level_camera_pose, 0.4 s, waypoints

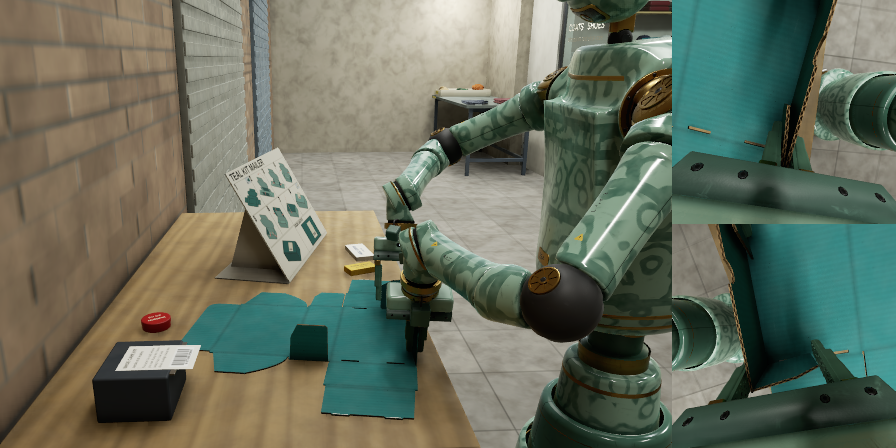R 132 480 1134, -3 96 -26, -100 -2 6, 74. L 142 498 953, 0 97 26, 100 2 -6, 8. Base. Camera 525, 0 27 96, 100 0 0
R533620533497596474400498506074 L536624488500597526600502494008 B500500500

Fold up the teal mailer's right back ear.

R532619552499596472402504519072 L535625488500597526600502494000
